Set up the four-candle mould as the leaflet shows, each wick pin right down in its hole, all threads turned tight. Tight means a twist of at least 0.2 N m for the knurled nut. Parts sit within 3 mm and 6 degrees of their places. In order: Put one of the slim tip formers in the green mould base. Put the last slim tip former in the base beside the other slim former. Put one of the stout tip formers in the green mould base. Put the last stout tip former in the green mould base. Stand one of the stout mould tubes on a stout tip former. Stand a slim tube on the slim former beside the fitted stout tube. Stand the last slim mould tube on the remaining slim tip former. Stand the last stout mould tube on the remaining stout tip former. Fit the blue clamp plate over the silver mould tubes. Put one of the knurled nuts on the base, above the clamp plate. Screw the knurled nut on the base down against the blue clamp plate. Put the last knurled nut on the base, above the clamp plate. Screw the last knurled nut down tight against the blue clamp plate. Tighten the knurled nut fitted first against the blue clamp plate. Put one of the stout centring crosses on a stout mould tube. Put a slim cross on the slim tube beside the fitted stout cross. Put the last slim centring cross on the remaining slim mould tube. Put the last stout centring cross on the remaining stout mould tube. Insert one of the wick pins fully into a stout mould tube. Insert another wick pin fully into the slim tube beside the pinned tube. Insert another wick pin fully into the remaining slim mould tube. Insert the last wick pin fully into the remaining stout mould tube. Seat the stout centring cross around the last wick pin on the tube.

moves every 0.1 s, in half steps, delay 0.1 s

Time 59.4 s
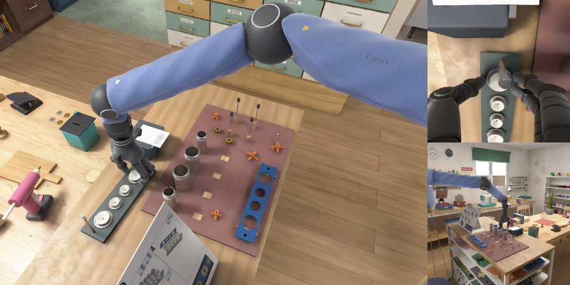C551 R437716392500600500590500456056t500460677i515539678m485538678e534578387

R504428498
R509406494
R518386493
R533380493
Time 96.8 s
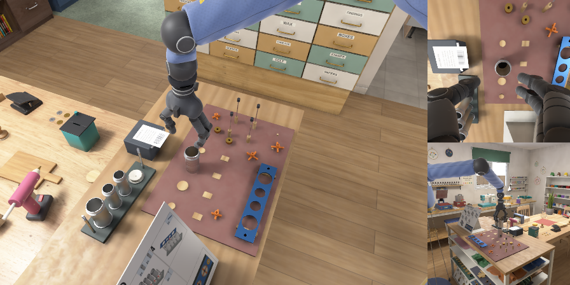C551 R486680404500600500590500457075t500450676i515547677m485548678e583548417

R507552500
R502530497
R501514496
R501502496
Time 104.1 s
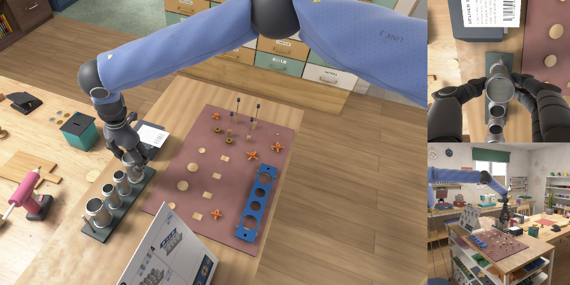C551 R437700392502600500590498457040t500469676i515531678m485531678e535567388

R501520496
R500514497
R501506498
hold
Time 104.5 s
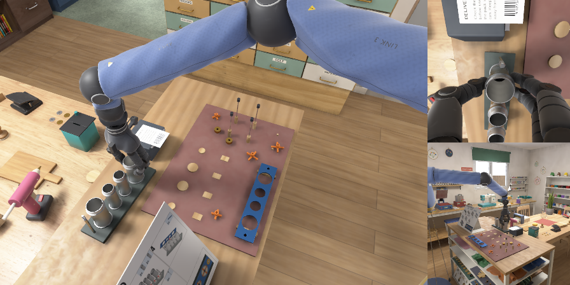C551 R437703392502600500590498457040t500469676i515531678m485531678e534569388

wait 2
Rt500510498i500491498m500492498
Rt500499500i500499500m500499500
Rt500499500i500501500m500501500
R501500496t500498500i500503500m500503500
Rt500497500i500504500m500504500
Rt500492500i500508500m500508500
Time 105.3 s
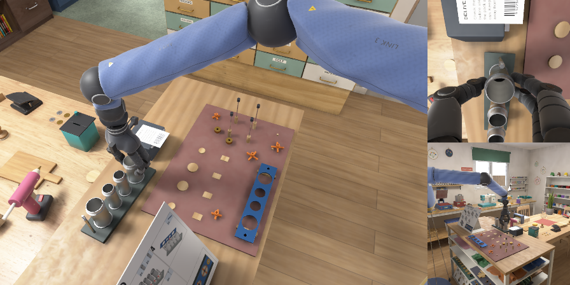C551 R437704392502600500590498457045t500466677i515534679m485533678e534570388

Rt500486500i500512500m500513500
hold
hold
Rt500498500
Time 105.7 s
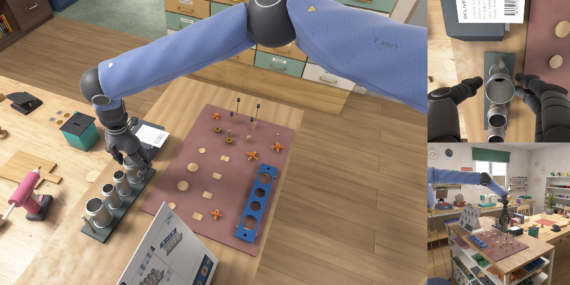C551 R437704392502600500590498457071t500452677i515546679m485546678e534569388

hold
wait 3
R500478497t500498500i500502500m500502500
R502458497
R511436496e511460508
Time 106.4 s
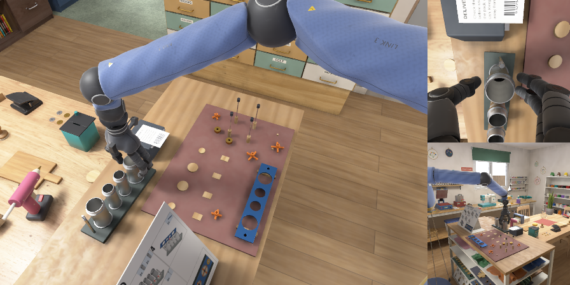C551 R437701392502600500590498457074t500451677i515547678m485547678e535567389

R523426492
R544424488
R566434482
R591452479498498499500
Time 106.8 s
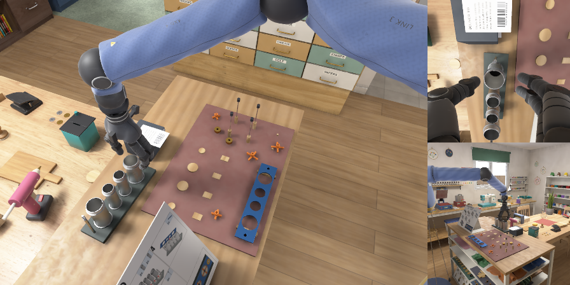C551 R444687391502600501590499457075t500450677i515548678m485548678e545555397

R609468475
R623484470498498499500e597478558
R624494468498498499500
R623500470498498499500
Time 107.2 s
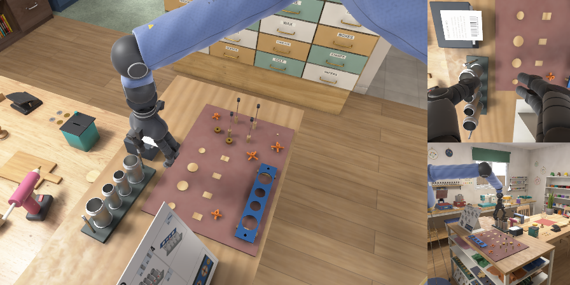C551 R467681386501600501591500458075t500450677i515548678m485548678e565549409

R623504470
R626506470497498498500
R626504470497496498500e590498533
R623504470
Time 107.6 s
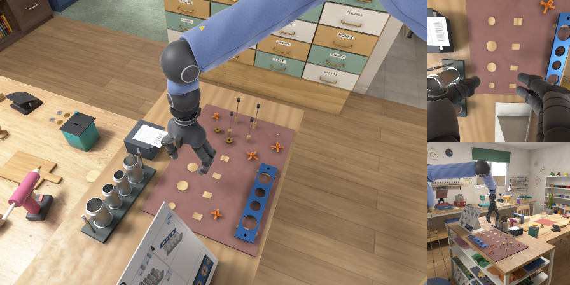C551 R497682380500600501592500460075t500450677i515548678m485548678e586549418

R621504469498498499500
R624510468
R625514471498498499500e597516521
R616528472e590518518
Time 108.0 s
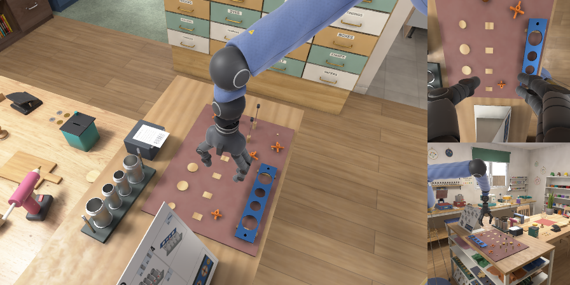C551 R520684375500600500592500461075t500450677i515548678m485548678e606551423

R604542476498498499500e576528512
R584560478
R560570483
R534572488
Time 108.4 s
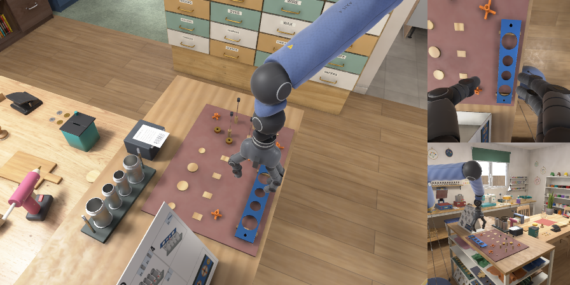C551 R540694371500600500592500462075t500450677i515548678m485548678e618558425

R516572492
R505552496e499530502
R502530497
R500512497
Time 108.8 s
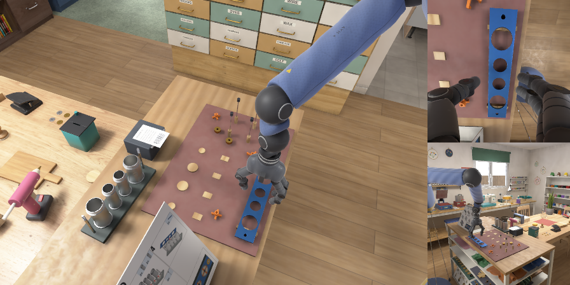C551 R543708370500600499592499462075t500450677i515548678m485548678e616565425

hold
hold
hold
R500498497
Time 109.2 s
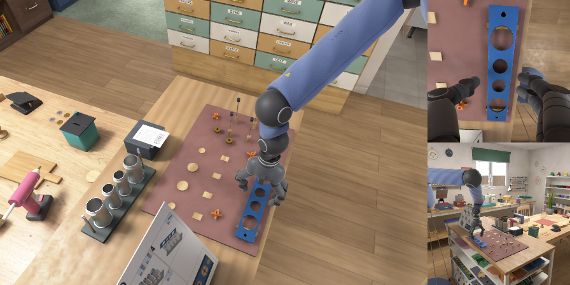C551 R543709370500600499592500462075t500450677i515548678m485548678e617566425

hold
R498498496
hold
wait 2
R502510497
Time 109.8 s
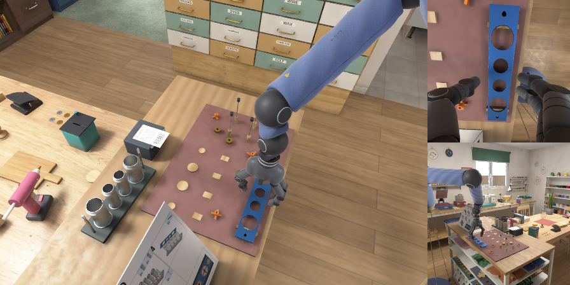C551 R543709370500600499592499462075t500450677i515548678m485548678e616566425

R502524497502500501500
R502534497
R502534497
R501526496
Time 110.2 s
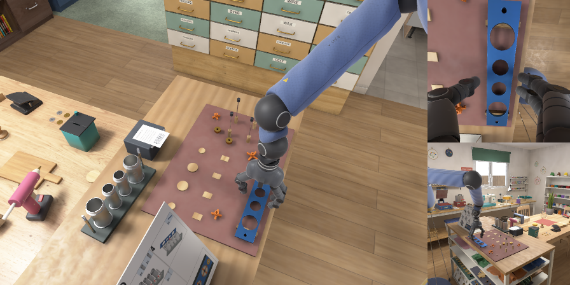C551 R543715370500600500592500462075t500450677i515548678m485548678e615571425

R501516496
R500506497
hold
hold
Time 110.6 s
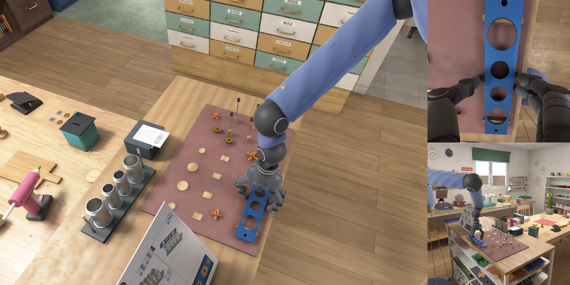C551 R544718370500600500592500462075t500450677i515548678m485548678e615573425

hold
Rt500508500i500492500m500492500
Rt500512500i500488500m500488500
Rt500512500i500488500m500488500
Rt500503499i500498499m500498499
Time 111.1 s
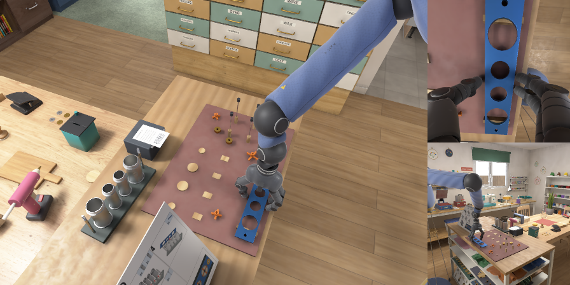C551 R544718370500600500592500462059t500459677i515540679m485540678e615573425

Rt500508498i500494498m500495499
Rt500517495i500487496m500488497
Rt500522494i500483496m500483496
hold
Rt500523494i500481496m500481496
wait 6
R502476497
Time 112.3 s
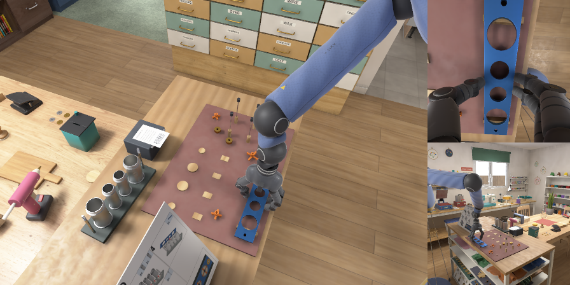C551 R544718370500600500592500462054t500461676i515538678m485538678e615573425

R500454497
R493426500e512452504
R486408502e508440503
R464396508e493436500
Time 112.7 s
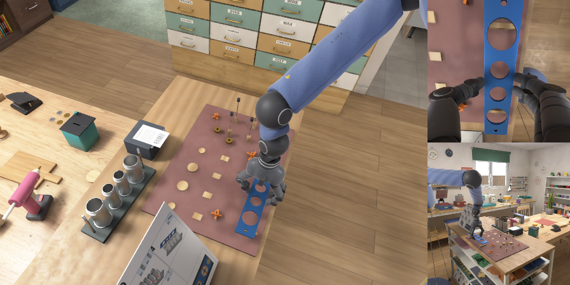C551 R542705371499600500592501462054t500461676i515538678m485538678e617564425

R445400513e478442496
R418412523e456450492
R404430528500502497500e444460491
R407452527e444474491
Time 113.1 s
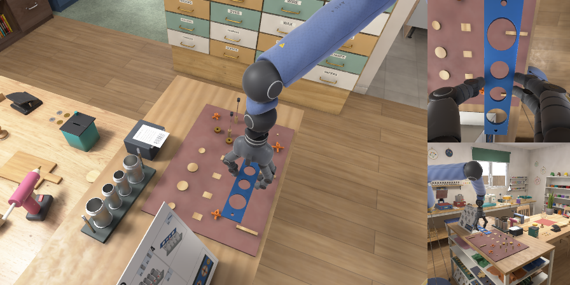C551 R527687375500600500592500461054t500461676i515538678m485538678e609552424

R420468523500502500500e450482490
R438480519e457490490
R448484513e462494491
R434486515e451498488
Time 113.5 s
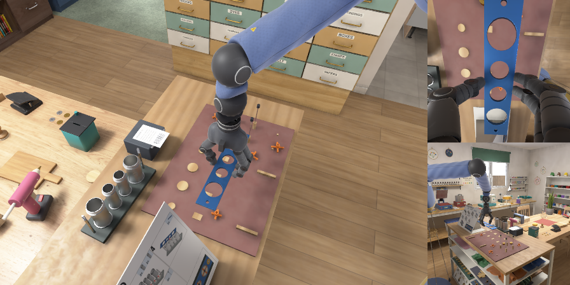C551 R512683380501600500592499461054t500461676i515538678m485538678e599549422

R410482517502502501500e433500482
R389478514e418496476
R377474510e410492470
R370472502502502501500
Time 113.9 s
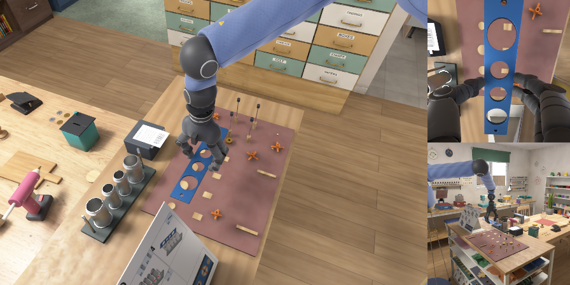C551 R489679384501600499592499460054t500461676i515538678m485538678e581547416

R375474493
R376474484502502501500
R374474478502502501500
R377476470e393500436
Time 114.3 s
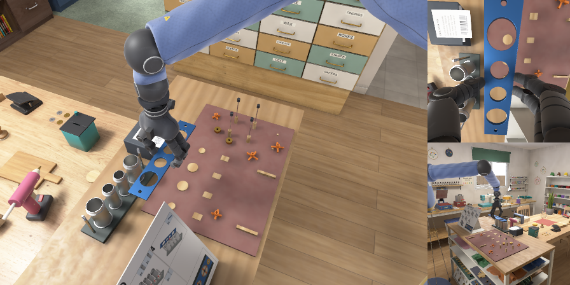C551 R462675381501600499591498458054t500461676i515538678m485538678e559547406

R378476466e396500432
R381484462503502502500e397512427
R389498464e404520425
R412518471
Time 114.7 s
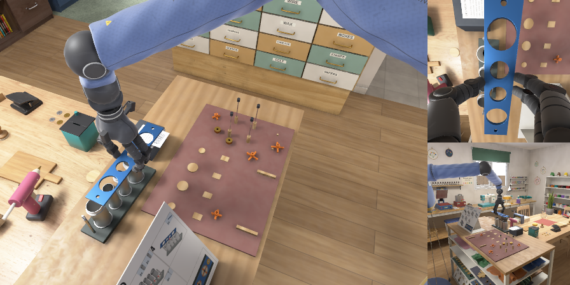C551 R437672374501600499590499457054t500461676i515538678m485538678e537548390

R440538480
R466552489
R486560495
R498550499
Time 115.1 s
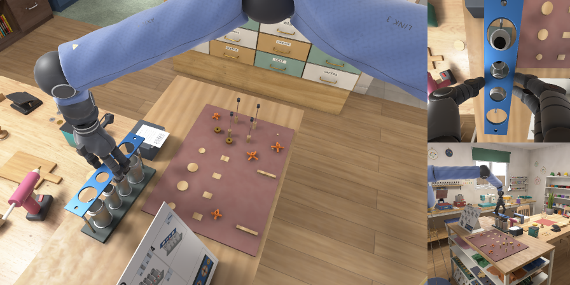C551 R428683371501600500590499457054t500461676i515538678m485538678e529556382

R501532498
R501514496
R502504494
hold
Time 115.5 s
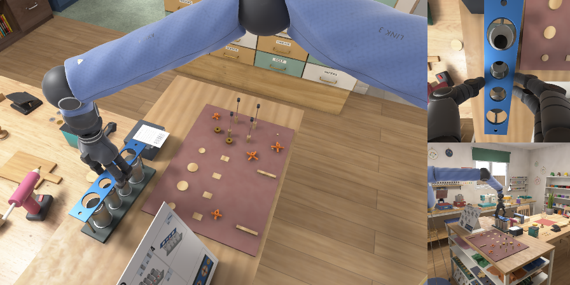C551 R428688371501600500590500457054t500461676i515538678m485538678e528560382

R501496498500502500500
hold
hold
hold
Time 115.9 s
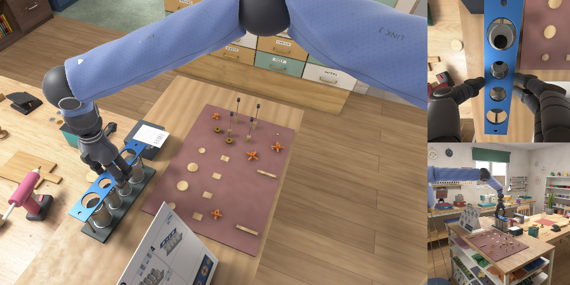C551 R428688371501600500590500456054t500461676i515538678m485538678e528560382

R501496496
hold
R502498494
hold
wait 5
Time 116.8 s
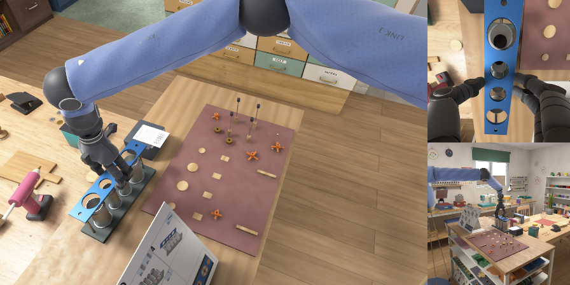C551 R428688371501600500590500456054t500461676i515538678m485538678e528560382

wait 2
R500506500
R502516501
R500522500
R500522497
R500522497
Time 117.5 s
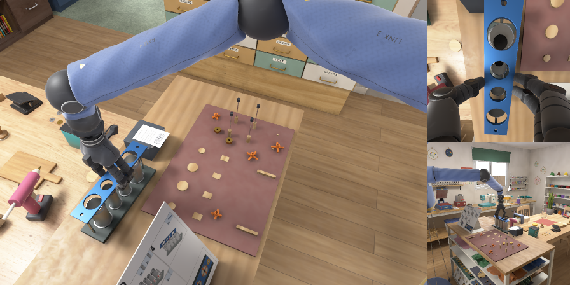C551 R428692372501600500590499456054t500461676i515538678m485538678e527563381

R501520498
R501514498
R502510497
R501504496
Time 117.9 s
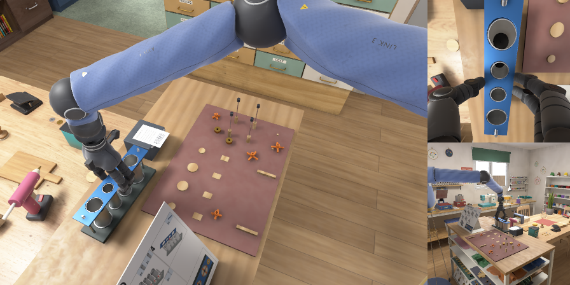C551 R428697372501600500590499456054t500461676i515538678m485538678e527566381

R501500496
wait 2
R501498498t500512498i500491499m500491499
Rt500501500i500499500m500499500
Rt500499500i500501500m500501500
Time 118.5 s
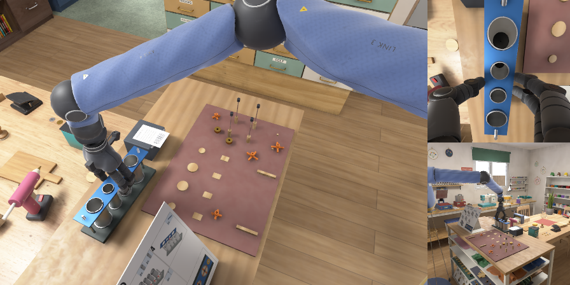C551 R428698372501600500590500456057t500460676i515539678m485539678e527566381

Rt500498500i500502500m500502500
Rt500497500i500503500m500503500
Rt500493500i500507500m500507500
Rt500493500
hold
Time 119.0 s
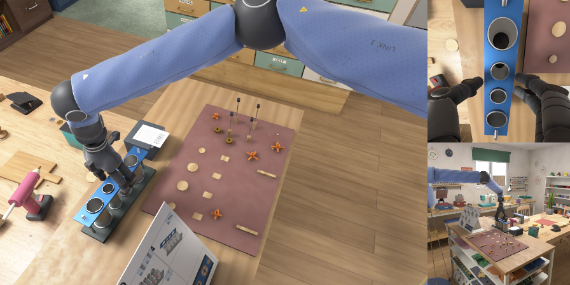C551 R428698372501600500590499456069t500454676i515545678m485545678e527566381

hold
hold
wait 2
R501478496t500505500i500495500m500495500
R502460497
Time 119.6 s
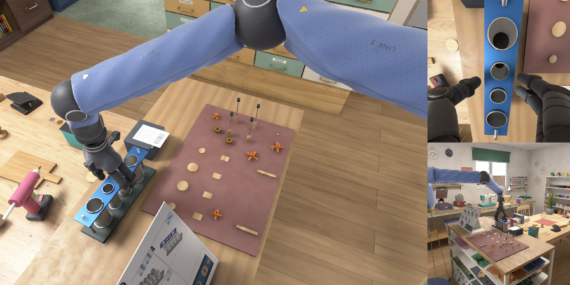C551 R428697372501600500590499456071t500453676i515546678m485546678e527566381

R512442504t500505500i500495500m500495500
R523434512498500499500t500500501i500499500m500500501
R542438527t500505500i500496500m500496500e536460535
R564454541498502499500t500503500i500497500m500497500e554464548
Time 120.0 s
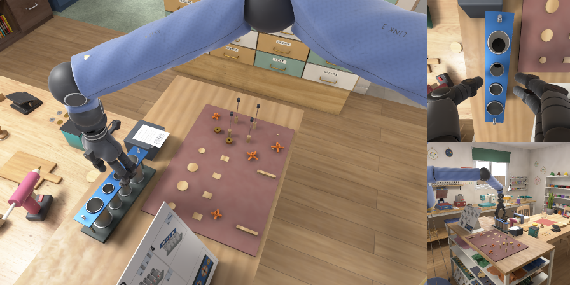C551 R433684375500600500590500456062t500457677i515541678m485542678e534557387

R585476554t500505499i500496499m500495499
R599488565500502500500t500501500i500499500m500499500
R605498567500502500500
R605500567498502499500
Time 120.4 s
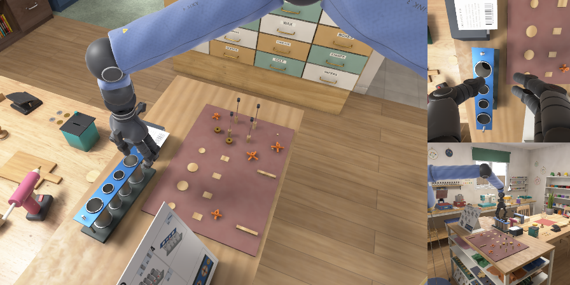C551 R453681389500600500589500455056t500460676i515539678m485539678e553552402

R605502567498504499500t500499500e589494552
R605502567
R603500566501502498500
R607502568501504498500
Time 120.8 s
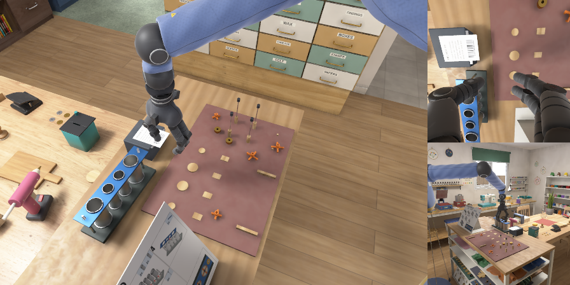C551 R475682404500600500588500453057t500459676i515539678m485539678e573550413

R608502569
R608504569498504499500e594498531
R604506568
R602512567500502500500
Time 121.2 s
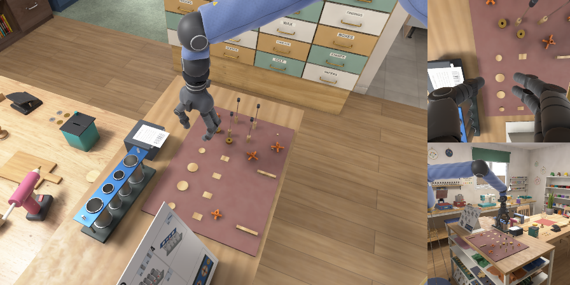C551 R497684419500600499587500451057t500459676i515539678m485539678e595549421

R599526565501502498500
R591540559501502498500
R573556545
R553568533500502500500e528536506
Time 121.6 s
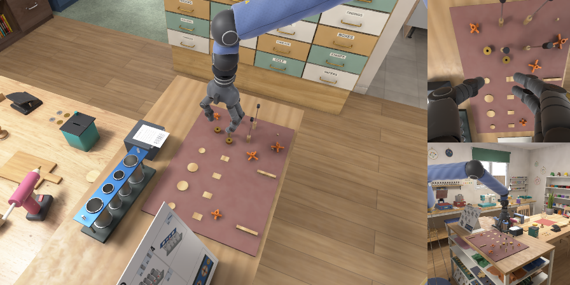C551 R518694433500600499587500450057t500459676i515539678m485539678e612554424

R530574517
R512570507
R504552498
R501530498
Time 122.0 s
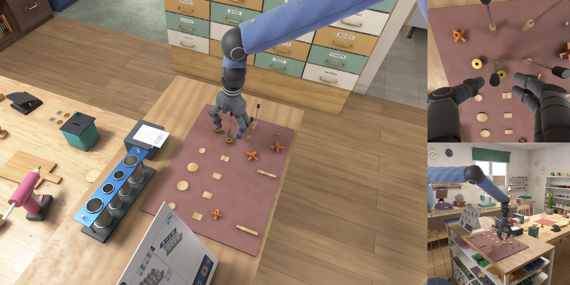C551 R520708435500600499586499449057t500459676i515539678m485539678e611562425

R502512497
hold
R500496497
hold
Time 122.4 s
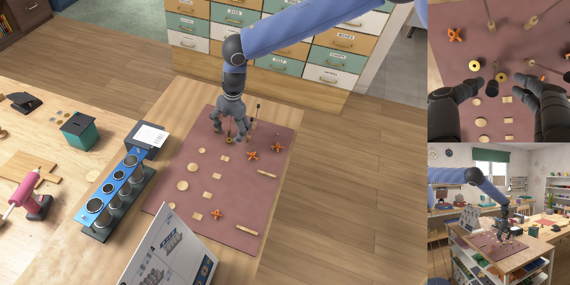C551 R521709435500600499586500449057t500459676i515539678m485539678e611563425

R500498497
hold
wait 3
R500494497
hold
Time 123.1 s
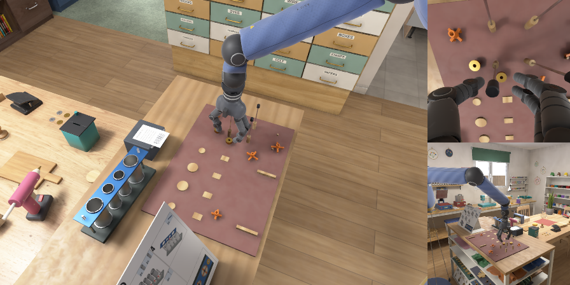C551 R521709435500600499586500449057t500459676i515539678m485539678e611563425

hold
hold
R502510497t500505500i500495500m500495500
R505524494503502500500
R505532494i500495500m500495500
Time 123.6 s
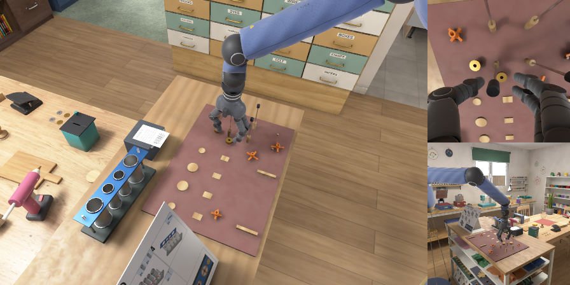C551 R521711435500600499586500449052t500462676i515537678m485537678e611565425

R502530494t500501500i500499500m500499500
R501524496t500505499i500497499m500496499
R501516496t500503500i500498500m500498500
Rt500503500i500497500m500497500
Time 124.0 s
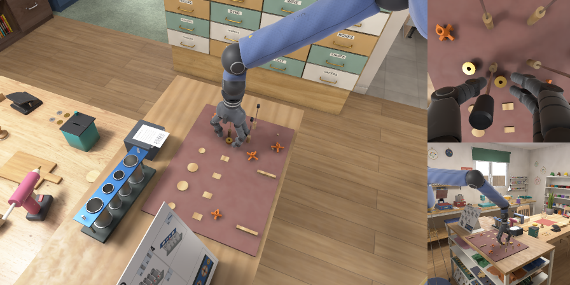C551 R521718435500600500586500449044t500466676i515533678m485533678e609568424

Rt500508498i500493499m500493499
Rt500501500i500499500m500499500
Rt500498501i500502501
Rt500501502i500498501m500497501
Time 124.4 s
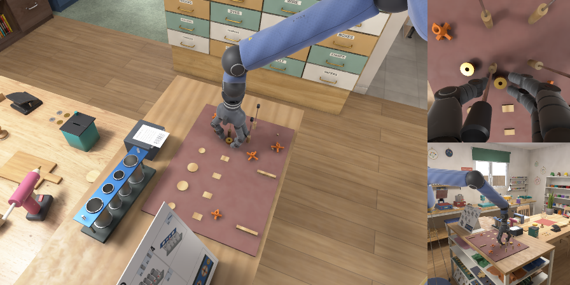C551 R521718435500600500586500449036t500470675i515529677m485529678e610568424

Rt500510500i500489500m500489500
Rt500512500i500488500m500488500
Rt500512500i500488500m500488500
Rt500502499i500498499m500498499
